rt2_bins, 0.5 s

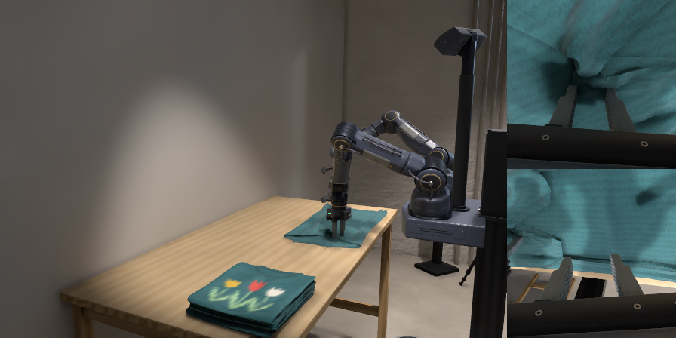R 490 -153 142, -26 25 -93, 0 -97 -26, 46. L 437 94 20, 0 0 -100, -44 -90 0, 34. Base. Camera -111 1884 604, 47 -87 -16, -88 -48 0

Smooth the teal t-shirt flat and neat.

0 128 128 128 128 128 128 148 127 125 127 128 128 128 207 128 128 128
